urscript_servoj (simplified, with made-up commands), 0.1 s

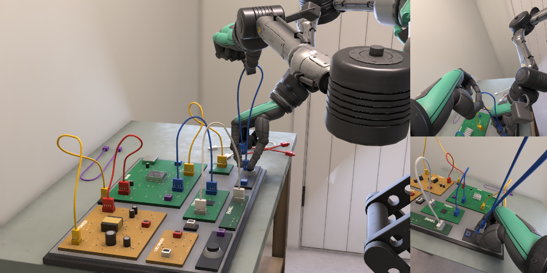R joints 97 34 -115 129 28 -65 125, 400 28 67, 2 38 -93, 100 -4 1, 1, tips 15 34 124, 16 56 126, 6 44 69, -10 40 61, -21 40 55. L joints 83 69 -73 133 92 -31 11, 405 27 263, 7 -51 -86, -55 70 -46, 0, tips 17 -40 107, 19 -52 108, 7 -44 67, -10 -41 60, -21 -40 54. Torso joints 247. Base. Camera 185 1162 514, 24 -91 -32, -97 -26 0
right: servoj([1.7015, 0.5998, -2.0041, 2.2538, 0.4949, -1.1319, 2.1871])
right: rq_move(253)
right: set_thumb([0.015, 0.034, 0.124])
right: set_index([0.016, 0.056, 0.126])
right: set_middle([0.006, 0.044, 0.069])
right: set_ring([-0.010, 0.040, 0.061])
right: set_little([-0.021, 0.040, 0.055])
left: servoj([1.4490, 1.2080, -1.2695, 2.3239, 1.6140, -0.5338, 0.2003])
left: rq_move(255)
left: set_thumb([0.017, -0.040, 0.107])
left: set_index([0.019, -0.052, 0.108])
left: set_middle([0.007, -0.044, 0.067])
left: set_ring([-0.010, -0.041, 0.060])
left: set_little([-0.021, -0.040, 0.054])
set_torso([0.247])
set_base([0.000, 0.000, 0.0000])

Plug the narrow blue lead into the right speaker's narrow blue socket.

right: servoj([1.7026, 0.5991, -2.0037, 2.2531, 0.4970, -1.1310, 2.1845])
right: rq_move(255)
right: set_thumb([0.016, 0.047, 0.121])
right: set_index([0.018, 0.043, 0.121])
right: set_middle([0.006, 0.044, 0.066])
right: set_ring([-0.010, 0.041, 0.058])
right: set_little([-0.021, 0.041, 0.053])
left: servoj([1.4498, 1.2076, -1.2690, 2.3232, 1.6144, -0.5346, 0.2004])
left: set_thumb([0.018, -0.044, 0.104])
left: set_index([0.020, -0.049, 0.106])
